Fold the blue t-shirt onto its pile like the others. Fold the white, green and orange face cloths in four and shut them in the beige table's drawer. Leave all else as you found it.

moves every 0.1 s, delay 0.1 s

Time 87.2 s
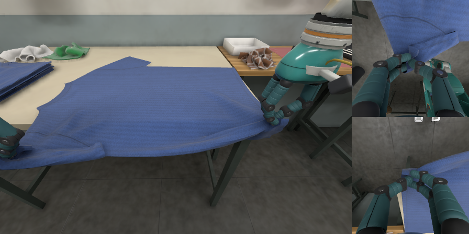C541 R557549308500600500400500500000t500497642i512507645m488501643e616471267 L430548284500600500600500500000t500504641i512494644m488493644e370471244 E500541

R501509489 L498511480
R501509490 L498508483
R501508492 L499506487
R500506494 L499504490
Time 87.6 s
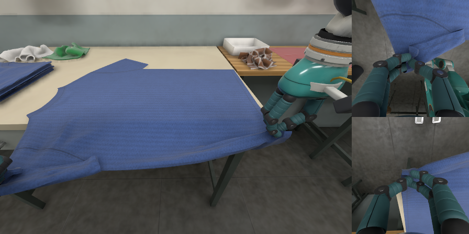C541 R558553303500600500400500500000t500497642i512507645m488501643e618473265 L429553275500600500600500501000t500504641i512494644m488493644e367472239 E500541

R500505496 L499503493
R501503498 L500501496
hold
hold
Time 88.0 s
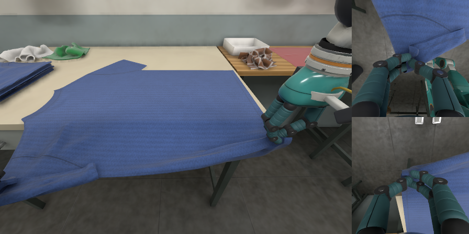C541 R558555302500600500400500500000t500497642i512507645m488501643e618474264 L428554272500600500600500501000t500504641i512494644m488493644e367472238 E500541

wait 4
E500494
E500482
E500474
E500478
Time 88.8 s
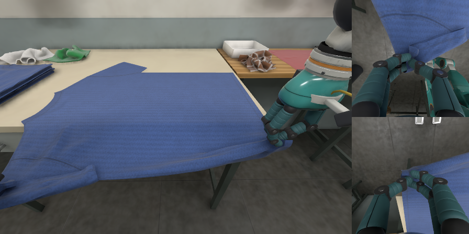C540 R558556301500600500400500500000t500497642i512507645m488501643e618474264 L428554272500600500600500501000t500504641i512494644m488493644e367472237 E500540

hold
hold
hold
hold
